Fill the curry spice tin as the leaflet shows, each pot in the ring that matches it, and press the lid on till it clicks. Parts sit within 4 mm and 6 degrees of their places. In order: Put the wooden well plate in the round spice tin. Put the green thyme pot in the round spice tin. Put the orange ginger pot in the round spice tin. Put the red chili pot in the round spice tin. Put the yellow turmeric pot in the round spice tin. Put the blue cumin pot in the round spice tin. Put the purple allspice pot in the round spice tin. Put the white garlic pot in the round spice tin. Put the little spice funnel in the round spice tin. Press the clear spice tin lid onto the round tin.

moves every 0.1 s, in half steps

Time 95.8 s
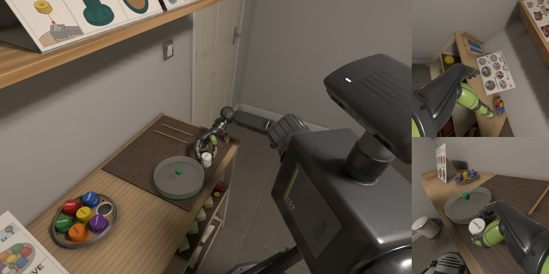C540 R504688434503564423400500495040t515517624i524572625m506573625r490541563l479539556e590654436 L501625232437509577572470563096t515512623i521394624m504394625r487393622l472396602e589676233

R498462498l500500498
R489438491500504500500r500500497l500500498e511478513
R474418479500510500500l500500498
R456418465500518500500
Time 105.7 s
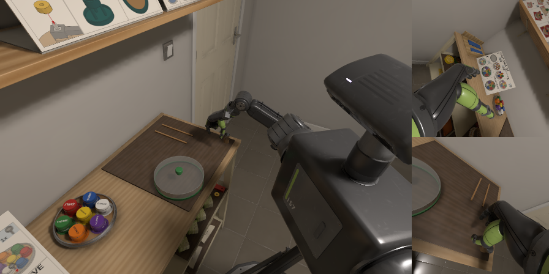C540 R516676461500600493415504552027t515518625i515576625m506544574r490540566l478539560e600655429 L501625232437509577572470563096t515512623i521394624m504394625r487393622l472396602e589676233

R577502565512490499500e536504464
R568500558510490499500e529500473
R551498544508492501500e508510479
R531500526e496516483
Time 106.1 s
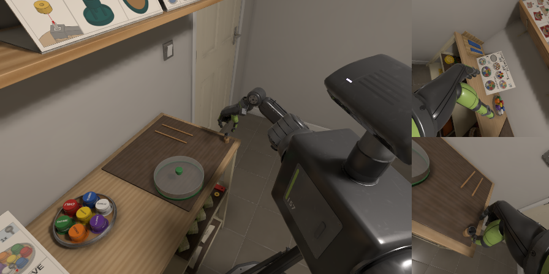C540 R530676473500600499411500546027t515518625i515576625m506544574r490540566l478539560e605656422 L501625232437509577572470563096t515512623i521394624m504394625r487393622l472396602e589676233

R511500509
hold
hold
hold
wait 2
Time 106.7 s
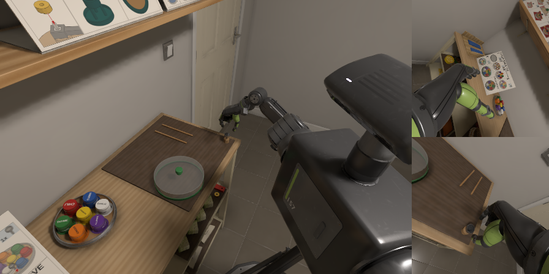C540 R530676474500600500411500546027t515518625i515576625m506544574r490540566l478539560e605657421 L501625232437509577572470563096t515512623i521394624m504394625r487393622l472396602e589676233

R496500498
R494500497
hold
hold
hold
